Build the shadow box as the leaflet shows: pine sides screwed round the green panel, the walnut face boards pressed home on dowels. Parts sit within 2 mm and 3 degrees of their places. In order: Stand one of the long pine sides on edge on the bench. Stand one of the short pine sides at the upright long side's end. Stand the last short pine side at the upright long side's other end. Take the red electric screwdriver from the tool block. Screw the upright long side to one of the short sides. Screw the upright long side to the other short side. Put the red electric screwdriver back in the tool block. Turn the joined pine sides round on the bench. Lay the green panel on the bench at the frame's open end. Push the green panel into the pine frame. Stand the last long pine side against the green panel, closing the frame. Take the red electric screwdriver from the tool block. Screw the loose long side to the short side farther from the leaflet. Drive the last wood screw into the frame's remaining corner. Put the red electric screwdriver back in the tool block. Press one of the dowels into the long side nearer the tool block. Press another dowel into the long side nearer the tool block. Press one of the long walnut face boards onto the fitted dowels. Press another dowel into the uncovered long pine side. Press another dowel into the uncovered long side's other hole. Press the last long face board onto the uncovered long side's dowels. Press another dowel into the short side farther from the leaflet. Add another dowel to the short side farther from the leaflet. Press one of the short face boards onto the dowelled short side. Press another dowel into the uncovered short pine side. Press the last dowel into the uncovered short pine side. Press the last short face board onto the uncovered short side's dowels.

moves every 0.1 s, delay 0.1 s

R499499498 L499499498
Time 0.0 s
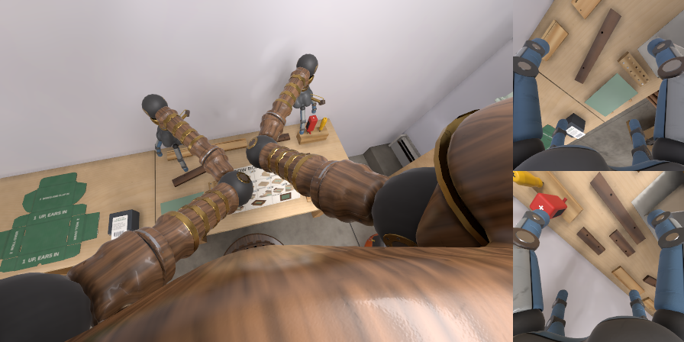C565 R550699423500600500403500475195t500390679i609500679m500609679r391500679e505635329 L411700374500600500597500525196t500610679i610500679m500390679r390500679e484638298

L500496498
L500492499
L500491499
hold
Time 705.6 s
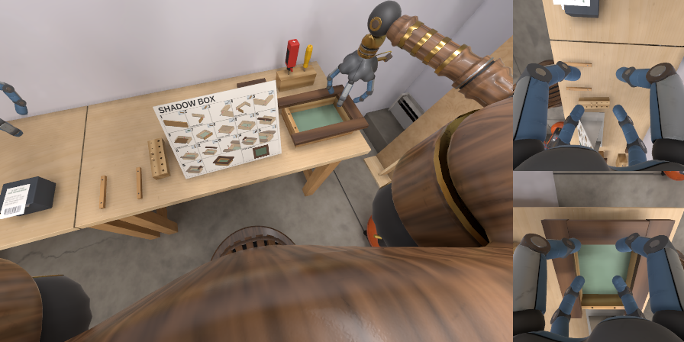C565 R593651410501600501451501413085t500447679i552500679m500552679r448500679e648582320 L328604335500600500411500545087t500553679i553500678m500447679r447500679e327547232

hold
hold
hold
R489497491500501500500t500506500i494500500m500494500r506500500
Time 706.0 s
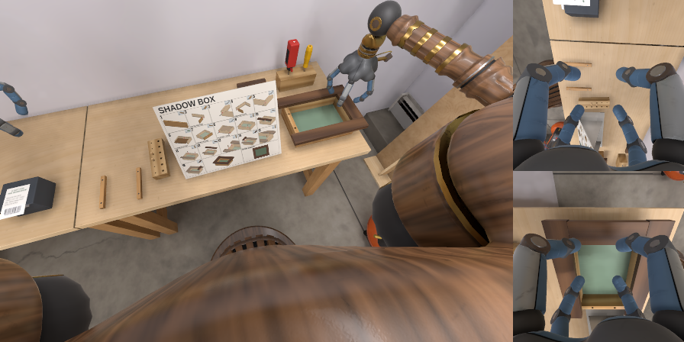C565 R593651410501600501451501413085t500447679i552500679m500552679r448500679e648582320 L328604335500600500411500545087t500553679i553500678m500447679r447500679e327547231

R478494482t500512500i488500500m500488500r511500500
R469491475500502500500t500512500i487500500m500487500r512500500e499499502
R463489470500503500500t500513500i487500500m500487500r513500500e497498505
R460488468500503500500t500513500i487500500m500487500r513500500e495501507
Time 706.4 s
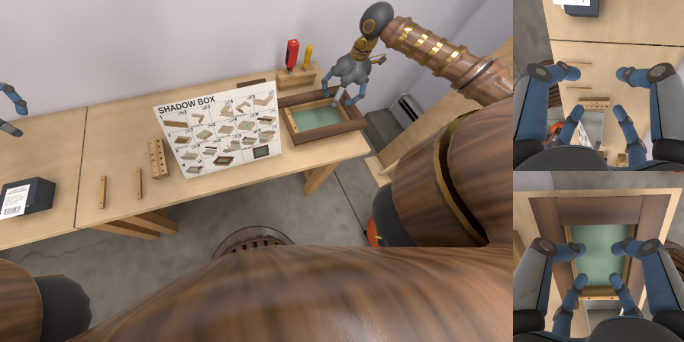C565 R580647400501600501448502415058t500461679i539500679m500539679r460500679e648581320 L328604335500600500411500545087t500553679i553500678m500447679r447500679e327547231

R459488468499503500500t500513500i487500500m500487500r513500500e493500511
R459488469499504501500t500513499i486500499m500487499r513500499e491501513
R459488469499504501500t500511499i487500499m500487499r513500499e489502515
R459489469499504501500t500503498i494500497m500494497r506500497e487500518
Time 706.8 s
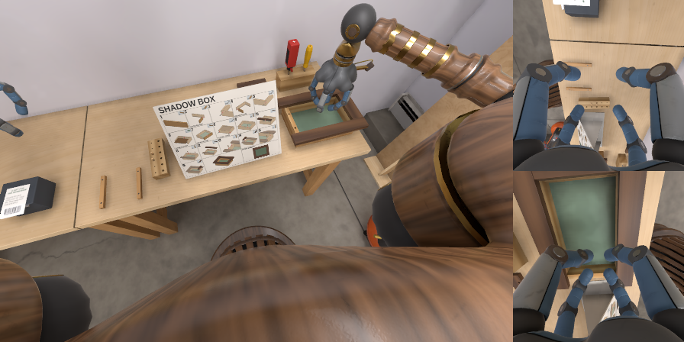C565 R562642386501600501443502418025t500478679i523500679m500523679r476500679e646581324 L328604335500600500411500545087t500553679i553500678m500447679r447500679e327547231

R458490470499504501500t500501501i498500500m500498500r501500500
R457491471499506500500t500500501r501500500e481498525
R456491472499507500500t500504499i493500498m500493498r506500498e479480530
R456492474500508501500t500502500i498500500m500498500r501500501e477479530
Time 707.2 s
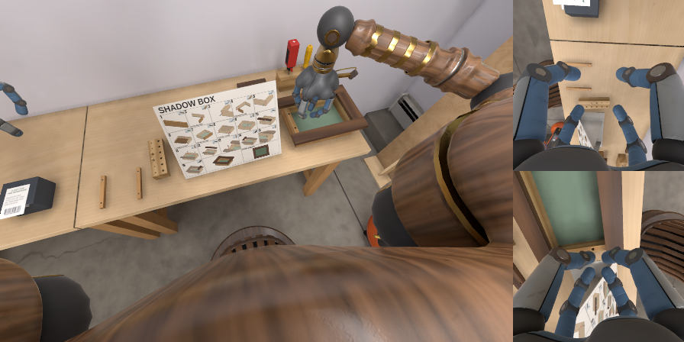C565 R545639375502600501437502422022t500479679i521500679m500521679r479500678e640581332 L328604335500600500411500545087t500553679i553500678m500447679r447500679e327547232

R455493475500509501500t500501499i499500499m500499499r500499500e471492531
R454495476499511501500t500505498i494500497m500494497r506500497e467500532
R454496477499512501500t500501501i500500501m500500501r501500501
R453497479499513501500t500501499i498500499m500498499r503500499
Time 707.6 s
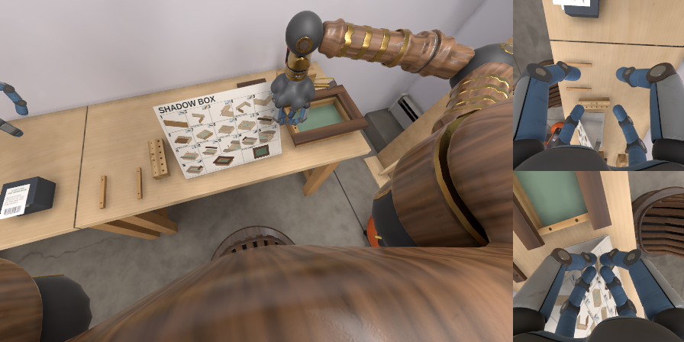C565 R525636365501600501426502433012t500484677i515500676m500515676r483500676e629575345 L328604335500600500411500545087t500553679i553500678m500447679r447500679e327547231

R452497480499513501500t500506497i491500496m500492496r509500496
R452498481500514501500t500499501i502500502m500502502r499500501
R452499482500515501500i505500503m500505503e451502526
R452499482500516501500e449499524
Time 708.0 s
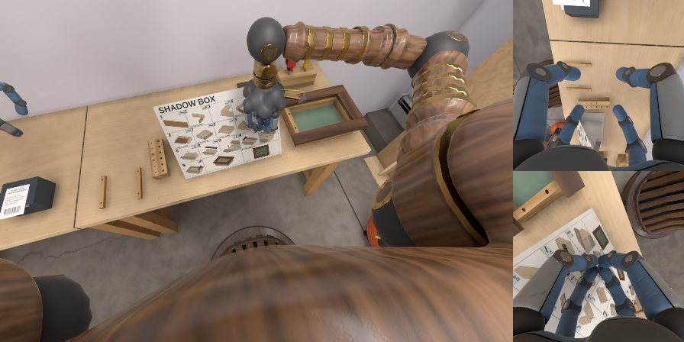C565 R503635356501600500413501450010t500485678i514500677m500514677r485500677e609576359 L328605335500600500411500545087t500553679i553500678m500447679r447500679e327547231

R453499482500516501500
R452499482500516501500t500499500
R452499482500515501500
R452499482500515501500e445501511
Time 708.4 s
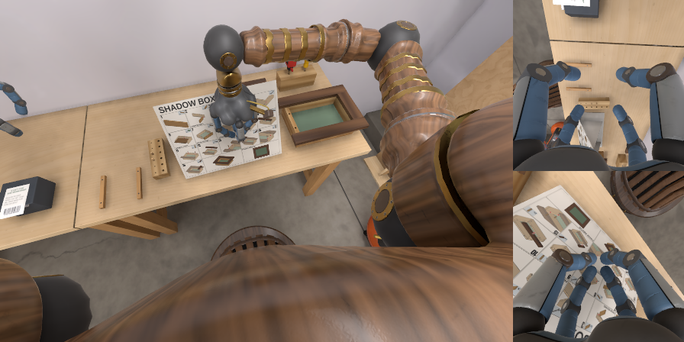C565 R481634349501600500404501473017t500482679i518500679m500518679r482500678e585576369 L328604335500600500411500545087t500553679i553500678m500447679r447500679e327547231

R453499482500516501500e447499508
R453499483500516501500
R452499483501515501500
R452498482501515501500
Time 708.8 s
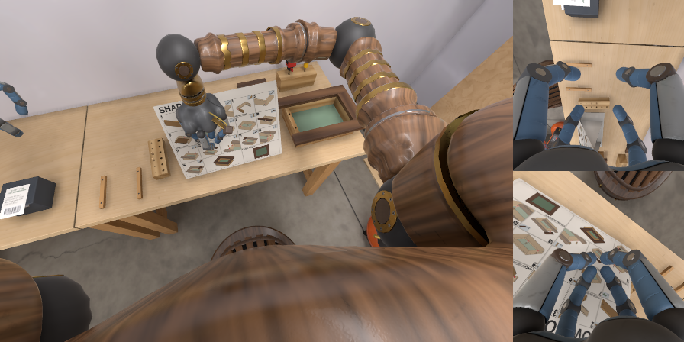C565 R460634341502600500400502497017t500482679i518500679m500518679r482500678e560576373 L329604335500600500411500545087t500553679i553500678m500447679r447500679e327547231

R452498482500516502500e449500496
R452500483500516502500e449499493
R452501485500515501500e451500491
R451503488500514501500e451502488
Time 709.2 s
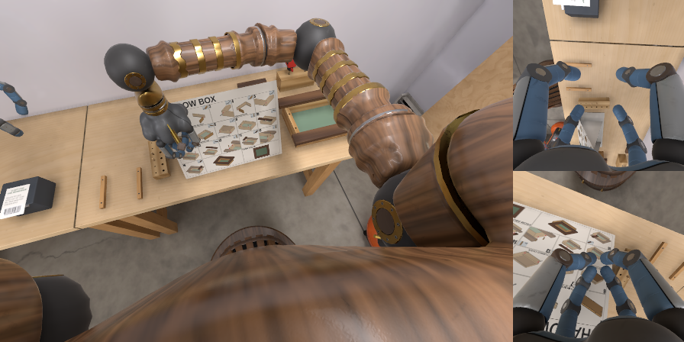C565 R435635333501600500403501524017t500482679i518500679m500518679r482500678e531576370 L329605335500600500411500545087t500553679i553500678m500447679r447500679e328547231

R451506492501513502500e453501486
R452510498501512502500e458503485
R453514504500510502500e461505484
R458519513500506501500
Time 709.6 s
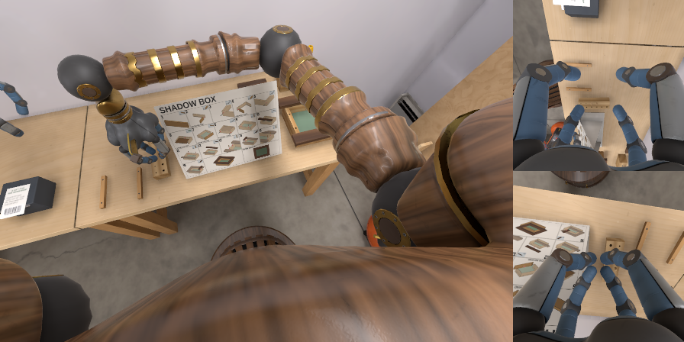C565 R413639332501600499409501541017t500482679i518500679m500518679r482500678e512577364 L329605335500600500411500545087t500553679i553500678m500447679r447500679e328547232

R463524522501503501500
R468528526
R474532525501500502500
R481535520501500502500
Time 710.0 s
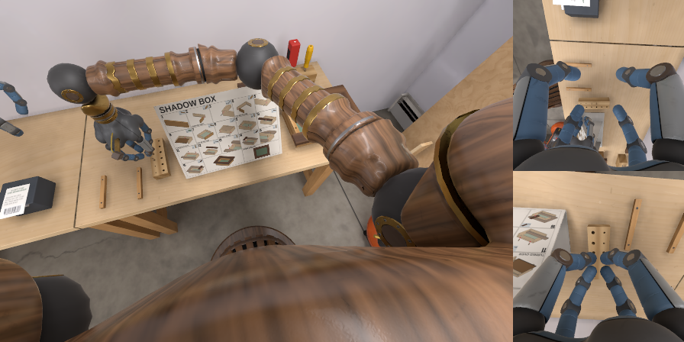C565 R399649341502600499410502544017t500482679i518500679m500518679r482500678e503580359 L329604335500600500411500545087t500553679i553500678m500447679r447500679e328547231

R489537513
R496532507
R501525503
R502513501
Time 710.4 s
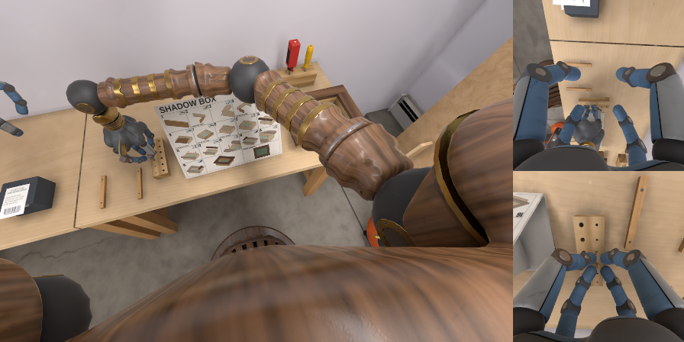C565 R394665346501600500410501544017t500482679i518500679m500518679r482500678e498589354 L329604335500600500411500545087t500553679i553500678m500447679r447500679e328547231

R502504500
hold
hold
hold
hold
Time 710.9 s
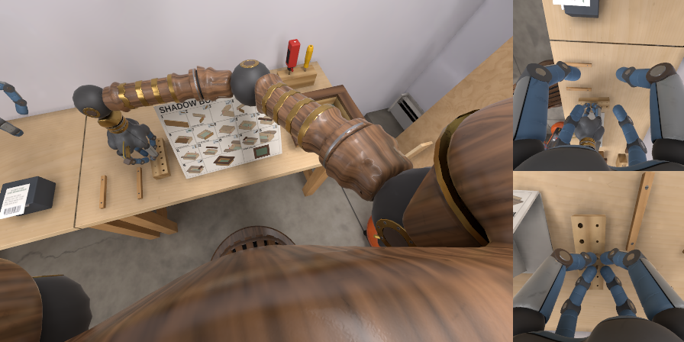C565 R394667346500600500410500544017t500482679i518500679m500518679r482500678e498589354 L329604335500600500411500545087t500553679i553500678m500447679r447500679e328547231

R502499500
R503498500
hold
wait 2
R501502499
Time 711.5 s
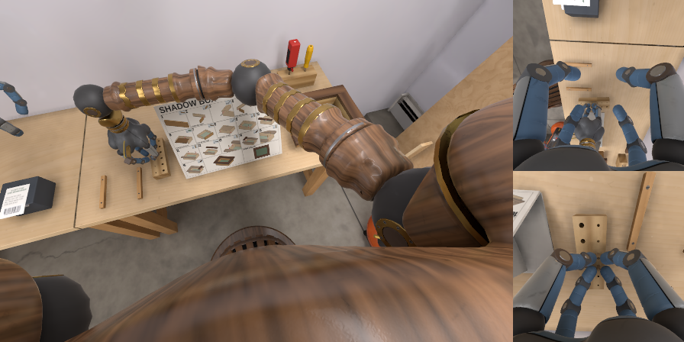C565 R394666346500600500410500544017t500482679i518500679m500518679r482500678e499589354 L329604335500600500411500545087t500553679i553500678m500447679r447500679e328547231

R502505499
R502506498
R501506499
R501506499
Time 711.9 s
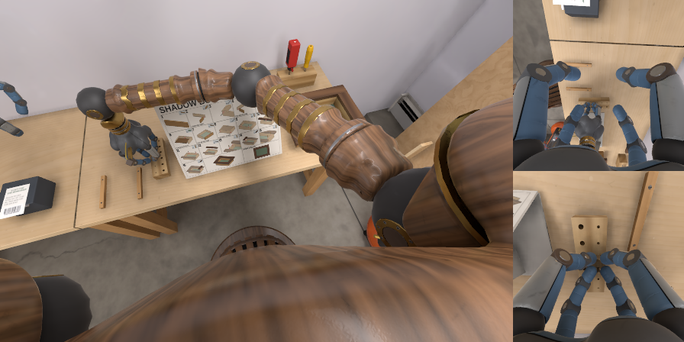C565 R394669346500600500410500544017t500482679i518500679m500518679r482500678e499591354 L329604335500600500411500545087t500553679i553500678m500447679r447500679e328547231

R502506499
R502506499
R501505499
R501503499
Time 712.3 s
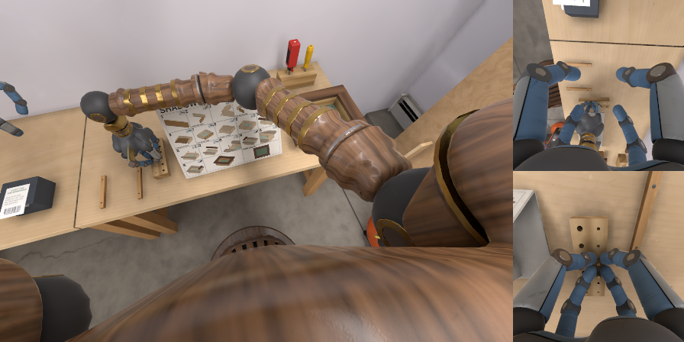C565 R395672346500600500410500544017t500482679i518500679m500518679r482500678e499593353 L329604335500600500411500545087t500553679i553500678m500447679r447500679e328547231

R501502499
hold
hold
Rt500505500i495500500m500495500r504500500
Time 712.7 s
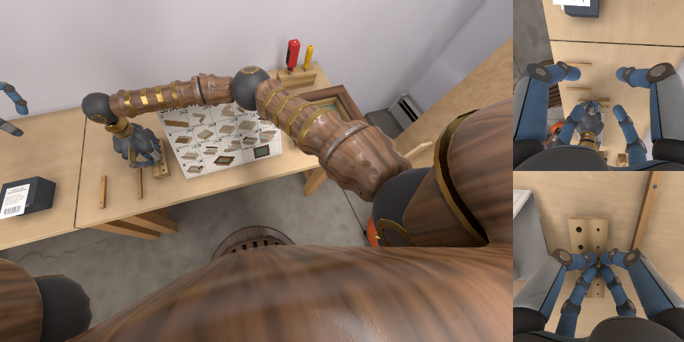C565 R394673346500600500410500544017t500482679i518500679m500518679r482500678e499593353 L329604335500600500411500545087t500553679i553500678m500447679r447500679e328547232

hold
Rt500505500i495500500m500495500r505500500
Rt500505500i495500500m500495500r505500500
Rt500505500i495500500m500495500r505500500
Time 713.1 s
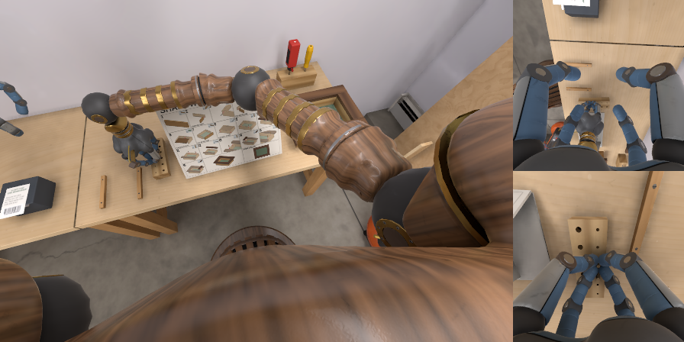C565 R394672346500600500410500544007t500487679i513500679m500513679r486500679e499593353 L329604335500600500411500545087t500553679i553500678m500447679r447500679e328547232

Rt500501500i494500500m500497500r501500500
Rt500503498i496500498m500496498r504500498
Rt500506496i493500495m500492495r508500495
Rt500509494i489500492m500488492r513500492
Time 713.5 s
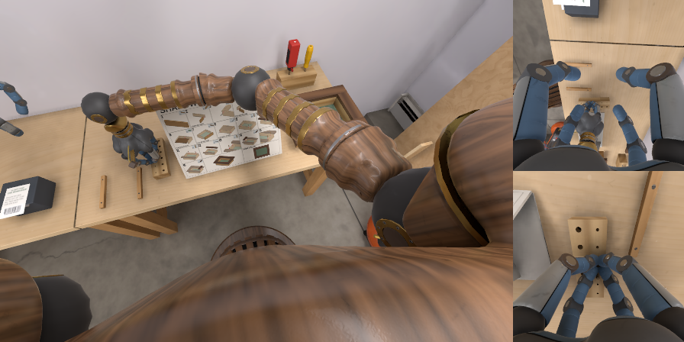C565 R394672346500600500410500544003t500489679i511500679m500512679r487500679e499593353 L329604335500600500411500545087t500553679i553500678m500447679r447500679e328547232

Rt500509495i488500492m500487492r514500492
Rr513500493
Rr512500493
Ri489500494
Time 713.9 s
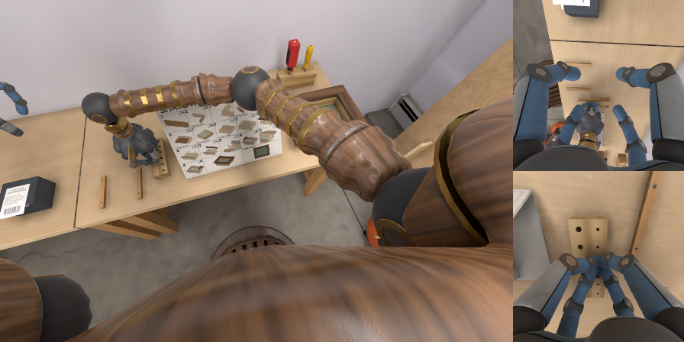C565 R394673346500600500410500544002t500489679i510500678m500511679r488500679e499593353 L329604335500600500411500545087t500553679i553500678m500447679r447500679e328547232

hold
hold
R502499499
hold
hold
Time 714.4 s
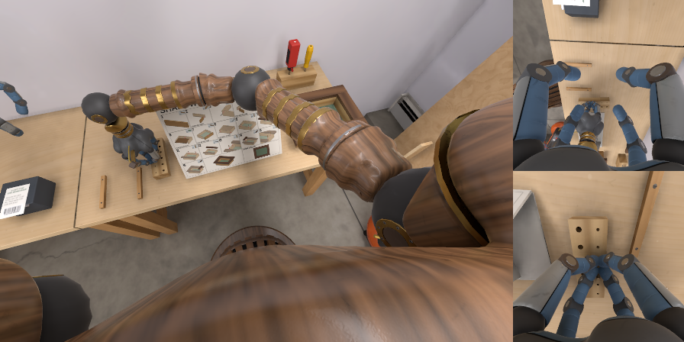C565 R395672346500600500410500544002t500489679i510500679m500511679r488500679e499593353 L329604335500600500411500545087t500553679i553500678m500447679r447500679e328547231

R501499500
hold
hold
hold
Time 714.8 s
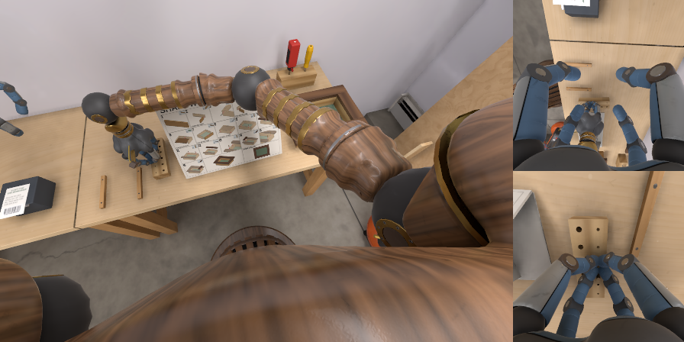C565 R395672346500600500410500544002t500489679i510500679m500511679r488500679e499593353 L329604335500600500411500545087t500553679i553500678m500447679r447500679e328547231

R501497499
R501495499
R501493499
R502491499
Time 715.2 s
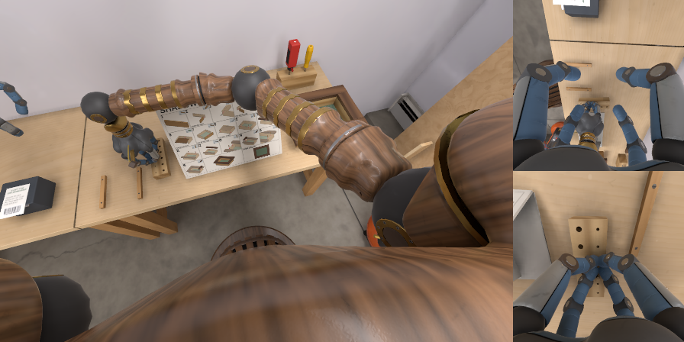C565 R394671346500600500410500544002t500489679i510500679m500511679r488500679e499592353 L329604335500600500411500545087t500553679i553500678m500447679r447500679e328547231

R502488499
R502484499
R502478498e498488502
R505472496500501500500e500485504
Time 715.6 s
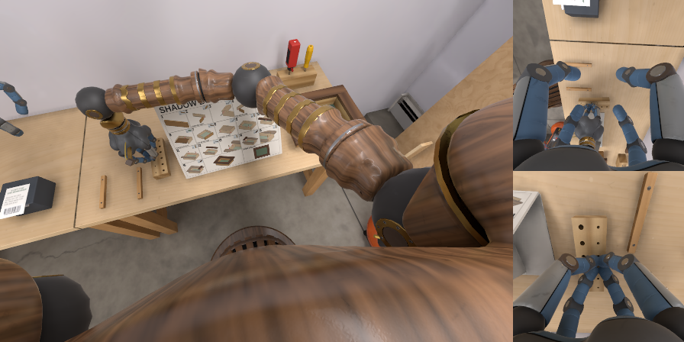C565 R395666346500600500410500544002t500489679i510500679m500511679r488500679e499589355 L329604335500600500411500545087t500553679i553500678m500447679r447500679e328547231

R513468488500502500500e505487507
R521467479500504500500e510490509
R527467474500505500500e514492510
R530468472499505500500e515492510
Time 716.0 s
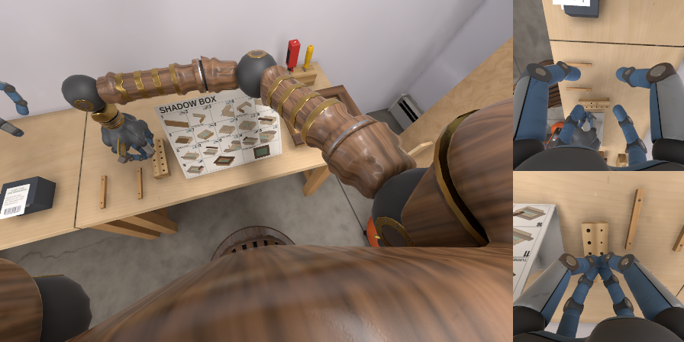C565 R400654341500600501412499547002t500489679i510500679m500511679r488500679e503585358 L329605335500600500411500545087t500553679i553500678m500447679r447500679e328547231

R536472476499505499500
R542476482499505499500
R547481490499505499500
R550486497499505499500e535500513
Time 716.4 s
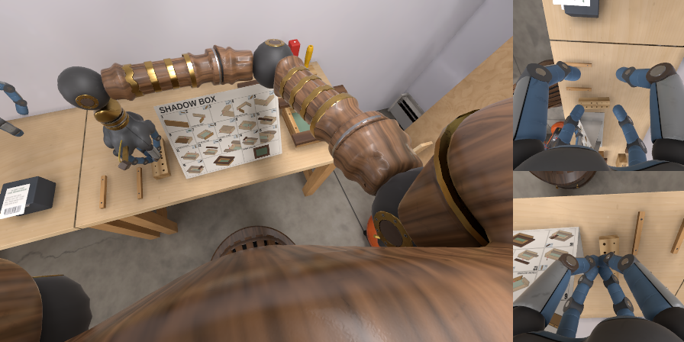C565 R417640330499600501416499554002t500489679i510500679m500511679r488500679e518583365 L329605335500600500411500545087t500553679i553500678m500447679r447500679e328547232

R552490503499504499500m499488493r512499493e541489515
R552492507499503499500e544481515
R552495510499503499500e547488512
R552498511499503499500e549499508
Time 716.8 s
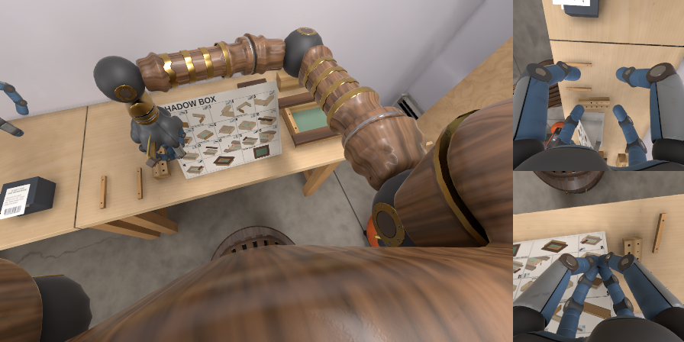C565 R436637331499600501419499559002t500489679i510500679m500511679r488500679e533579370 L329605335500600500411500545087t500553679i553500678m500447679r447500679e328547231

R551498512499503499500e550502505
R551498513500503499500
R551498513500503499500
R551499513499503499500
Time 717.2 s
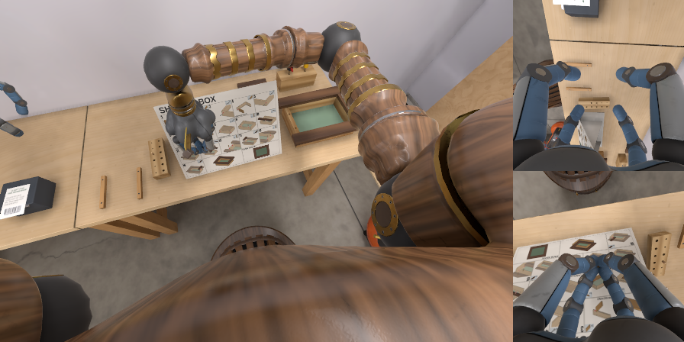C565 R461636337499600501422499563002t500489679i510500679m500511679r488500679e562579372 L329605335500600500411500545087t500553679i553500678m500447679r447500679e328547231

R551499514499503499500e552496494
R551498514500503499500e555477494
R551498513500502499500e556475491
R551498513500502499500
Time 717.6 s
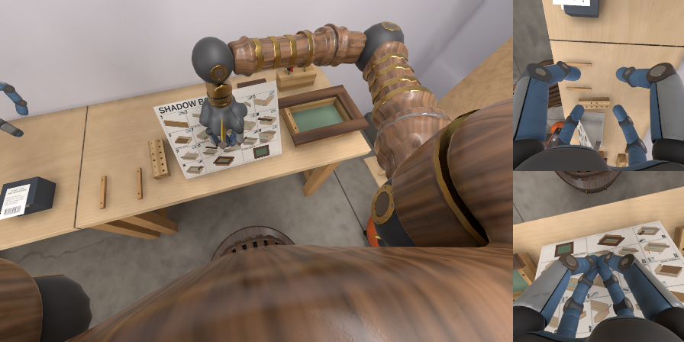C565 R480635343499600500425499566002t500489679i510500679m500511679r488500679e581576370 L329605335500600500411500545087t500553679i553500678m500447679r447500679e327547231

R551498513500503499500
R551498513499503499500
R550499515499503499500e552499474
R549500516500503499500e549496472
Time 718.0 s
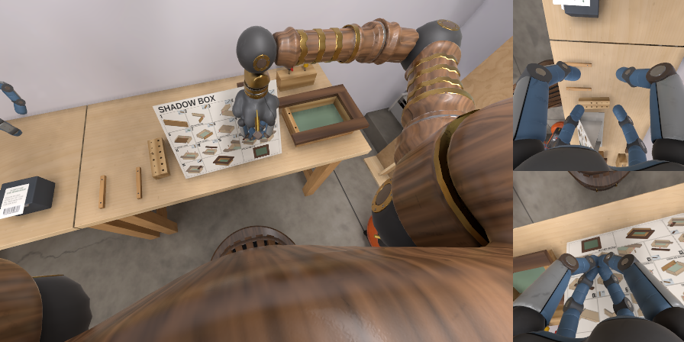C565 R505634350499600500428500569002t500489679i510500679m500511679r488500679e612573358 L328604335500600500411500545087t500553679i553500678m500447679r447500679e327547231

R548501517e547498470
R547502520500502499500e542502469
R545504525500503499500e536502470
R541507529e531501473
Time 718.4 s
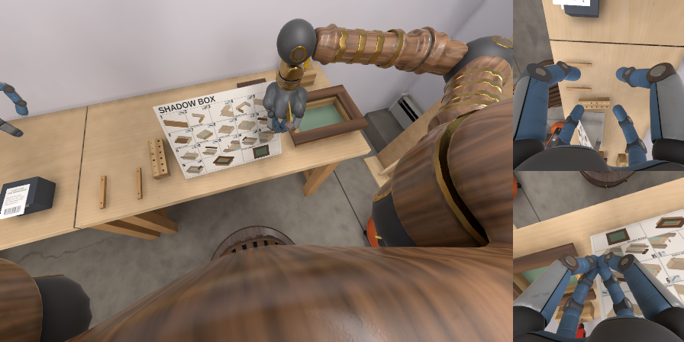C565 R526635358500600500430500572002t500489679i510500679m500511679r488500679e631574344 L328605335500600500411500545087t500553679i553500678m500447679r447500679e327547231

R534511534501502500500e520502480
R527515538
R520521536
R515526529500501499500
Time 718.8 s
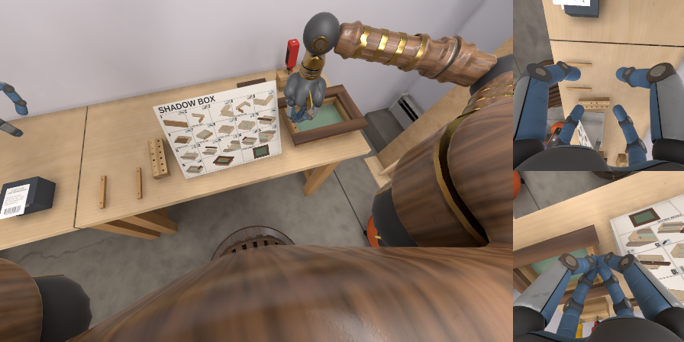C565 R539641374499600500432500573002t500489679i510500679m500511679r488500679e637576336 L328604335500600500411500545087t500553679i553500678m500447679r447500679e327547232

R508527517
R503523506
R500512500
R500503499
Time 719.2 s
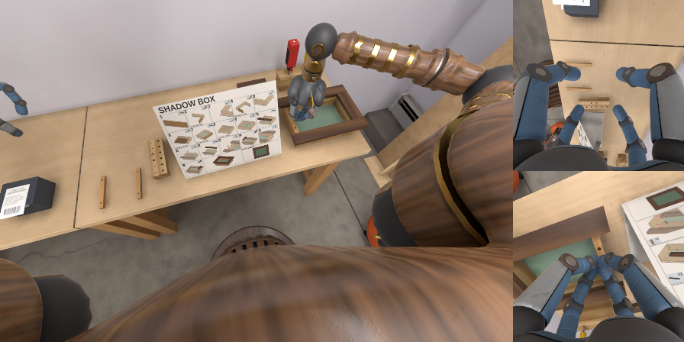C565 R543651380500600499432501574002t500489679i510500679m500511679r488500679e637581336 L328604335500600500411500545087t500553679i553500678m500447679r447500679e327547231

R500500499501500500500
hold
R501500499
R500505499
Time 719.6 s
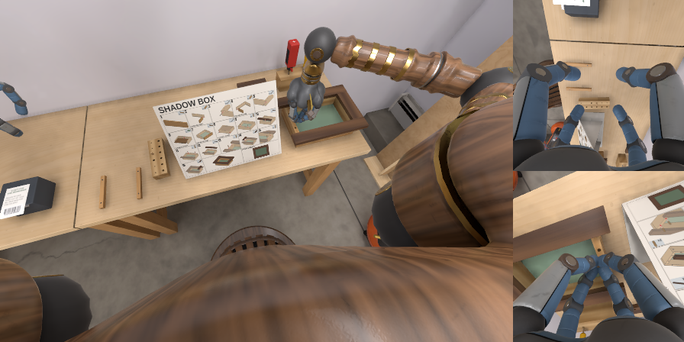C565 R543652380500600500432500574002t500489679i510500679m500511679r488500679e637581336 L328604335500600500411500545087t500553679i553500678m500447679r447500679e327547231

R499511499e497504502
R499513499e497504502
R500512499
R500510499
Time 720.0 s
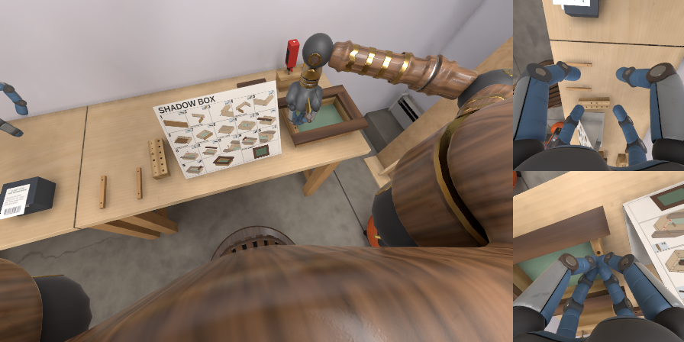C565 R542656380500600500432500574002t500489679i510500679m500511679r488500679e636583336 L328605335500600500411500545087t500553679i553500678m500447679r447500679e327547231

R501507499
R501504499
R501503499
R501503499
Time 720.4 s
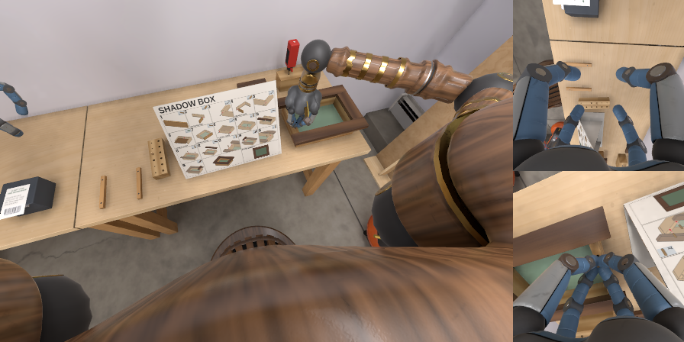C565 R542660380500600500432500574002t500489679i510500679m500511679r488500679e636585335 L328605335500600500411500545087t500553679i553500678m500447679r447500679e327547231

R501503499
R500502499t499509495m498488493r513500493
R500502499
R501502500
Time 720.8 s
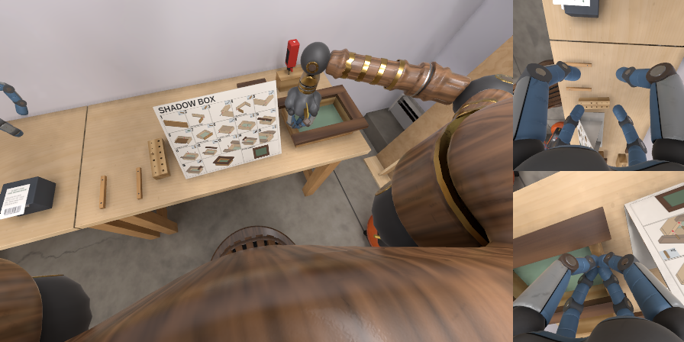C565 R542661380500600500432500574002t500489679i510500679m499511679r488500679e636586335 L328604335500600500411500545087t500553679i553500678m500447679r447500679e327547231

R501502500
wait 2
Rt499507496i492500495m499491495r510500494
R500500500t500502499i497500499m500497499r503500499
Rt500499500i501500500m500501500r499500500
R500499500t500499500i501500500m500501500r499500500
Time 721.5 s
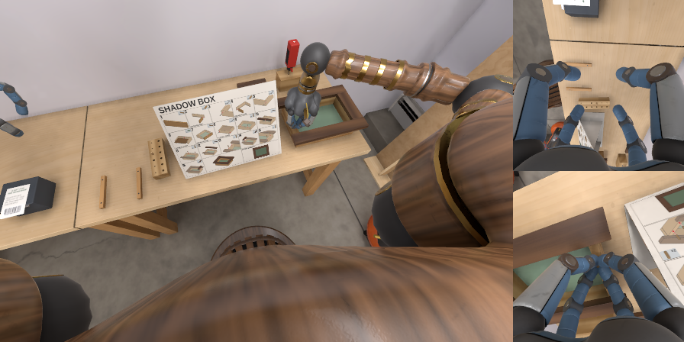C565 R542662380500600500432500574004t500488679i511499679m500512679r487499679e636586335 L328605335500600500411500545087t500553679i553500678m500447679r447500679e327547232

R501498499t500499499i502500499m500502499r498500499
R501497499t500499499
R501497499m500501500
R501497499i501500500
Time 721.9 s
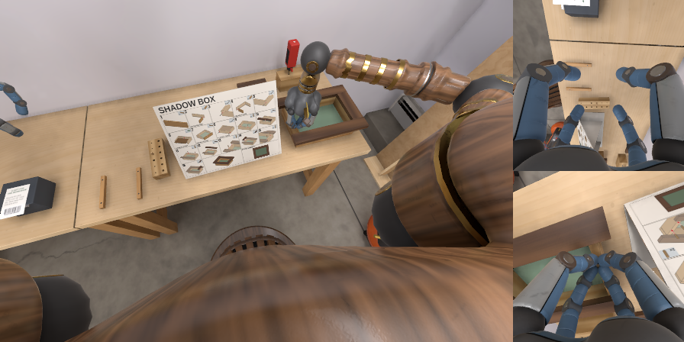C565 R542661380500600500432500574008t500486679i513499678m500513678r485499678e636586335 L328605335500600500411500545087t500553679i553500678m500447679r447500679e327547231

hold
Rr500501500
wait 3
Ri501501500
R500500499
Rm500501500
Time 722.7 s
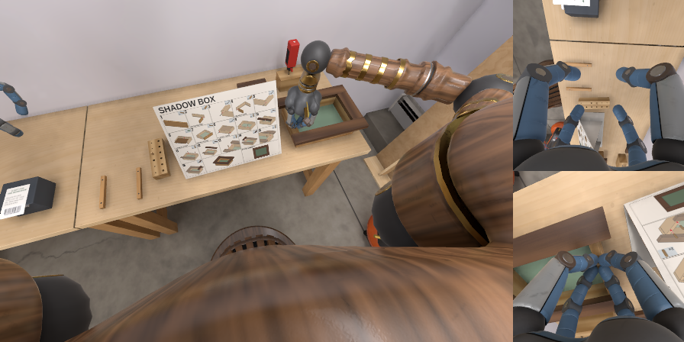C565 R542660380500600500432500574008t500486679i514500678m500514679r485500678e636585335 L328605335500600500411500545087t500553679i553500678m500447679r447500679e327547231

hold
hold
Rt500504500i496500500m500496500r504500500
hold
Rt500505500i496500500m500495500r505500500
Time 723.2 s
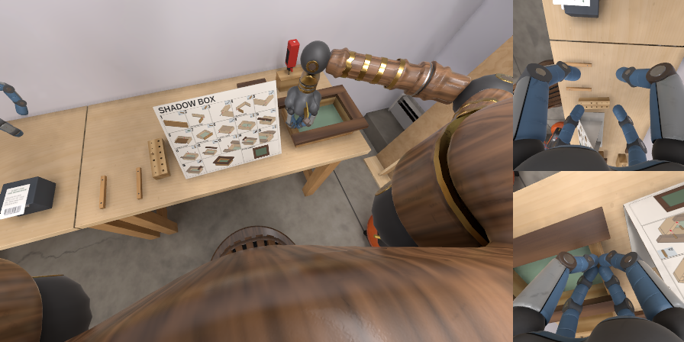C565 R542660380500600500432500574005t500488679i513500679m500513679r487500679e636586335 L328605335500600500411500545087t500553679i553500678m500447679r447500679e327547231

Rt500499500i495500500m500494500r501500500
Ri494500499m500493499r500500499
Rt500503499i497500499m501496498r503500499
Rt500516491i480500486m501479485r521500487
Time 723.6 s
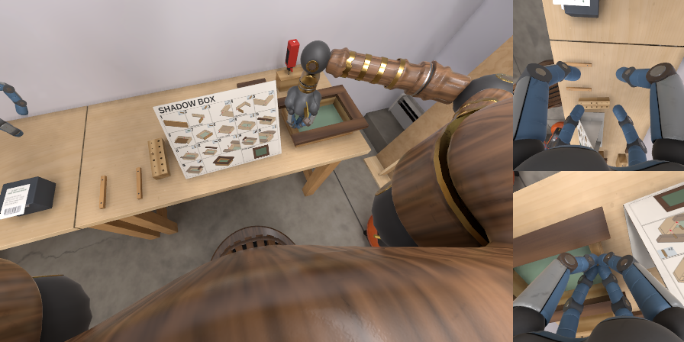C565 R542660380500600500432500574004t500487680i511499680m499510681r487500679e636585335 L328605335500600500411500545087t500553679i553500678m500447679r447500679e327547231

Rt500526483i466501474m501466473r535500475
R501501499t500526482i468500475m500466473r535500473
R501503499t500522485i471501478m500470477r529501478
R501505499t500519488i476501483m500474482r524501483
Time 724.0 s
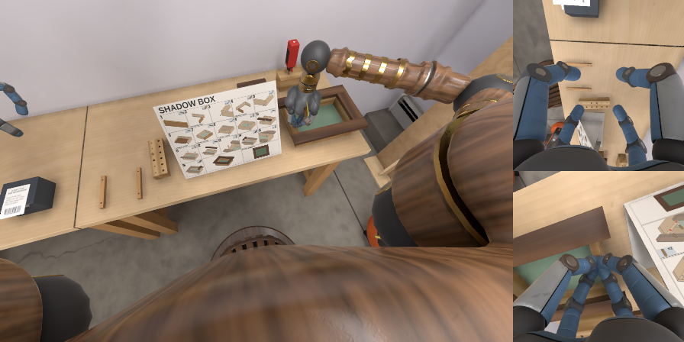C565 R542660381500600500432500574000t500491678i507499677m500508678r492499677e636585336 L328605335500600500411500545087t500553679i553500678m500447679r447500679e327547232

R500508499t500515491i481501487m500479486r519501488
R500510499t500511493i486501491m500484490r514501492
R501512499t500507496i492501496m499489494r508501496
R500514498t500505498i495501498m500493496r504501499
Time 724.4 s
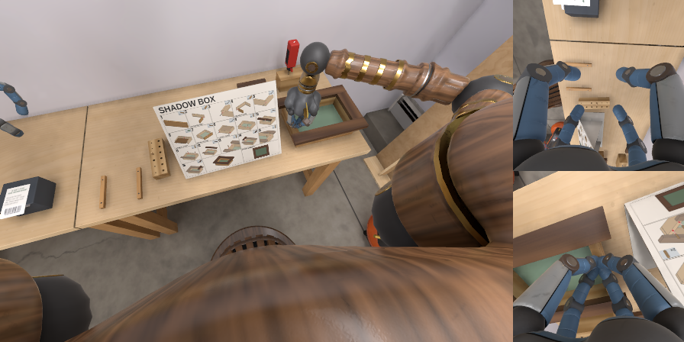C565 R542662381500600500432500574000t500491678i507499677m501509679r493499676e636586336 L328605336500600500411500545087t500553679i553500678m500447679r447500679e327547232

R500515498r504501498
R500516499
R500518499
R500519499t500505497
